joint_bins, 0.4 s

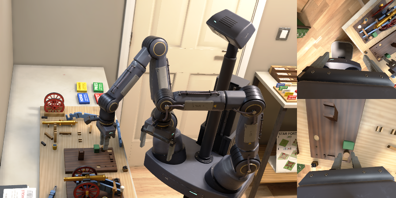R joints 49 -2 19 127 -23 47 14, 272 -372 59, -1 0 -100, -50 -87 0, 29. L joints -49 31 0 78 -13 86 51, 371 -65 251, 0 0 -100, 0 -100 0, 110. Torso joints 477. Base. Camera 1512 482 1208, -76 -41 -50, -54 83 14

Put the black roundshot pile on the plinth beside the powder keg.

139 113 164 128 140 146 148 78 128 128 128 127 128 129 128 255 127 128 128 128
